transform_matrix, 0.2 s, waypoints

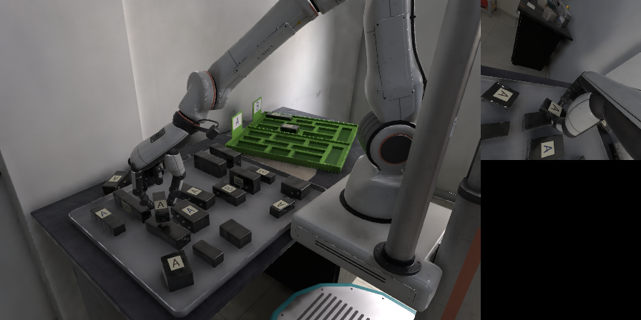R 423 392 107, 0 1 -100, 47 88 1, 14, tips 21 41 176, 22 90 178, 9 63 90, -14 59 80, -31 60 72. Camera -193 732 573, 63 -63 -46, -71 -70 0
matrix: -0.881 0.474 0.000 0.423 0.474 0.881 0.011 0.392 0.005 0.010 -1.000 0.107; gripper: 0.014; thumb: 0.021 0.041 0.176; index: 0.022 0.090 0.178; middle: 0.009 0.063 0.090; ring: -0.014 0.059 0.080; little: -0.031 0.060 0.072

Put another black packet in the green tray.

matrix: -0.751 0.660 0.000 0.438 0.660 0.751 -0.004 0.327 -0.003 -0.003 -1.000 0.117; gripper: 0.000; thumb: 0.025 0.073 0.165; index: 0.027 0.058 0.166; ring: -0.014 0.061 0.079; little: -0.031 0.059 0.072
